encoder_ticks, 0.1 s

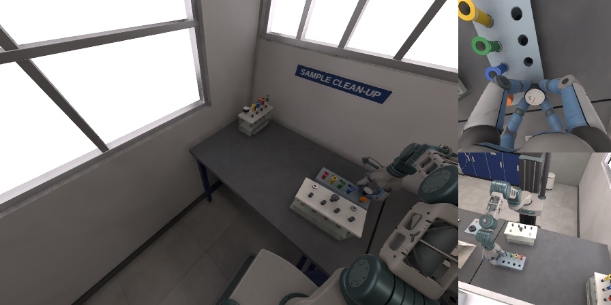R joints 19 -20 44 77 0 60 59, 688 -48 65, 0 0 -100, 52 -85 0, 32, tips 0 -24 157, 25 0 157, 0 27 157, -26 0 157. Torso joints 584. Base. Camera -2 215 733, 49 44 -76, 67 -74 0
2263,1825,2544,2924,2049,2725,2721,32,0,-24,157,25,0,157,0,27,157,-26,0,157,584,0,0,2048

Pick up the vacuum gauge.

2261,1827,2532,2921,2049,2741,2721,17,0,14,130,-28,0,109,0,-26,111,27,0,109,584,0,0,2048
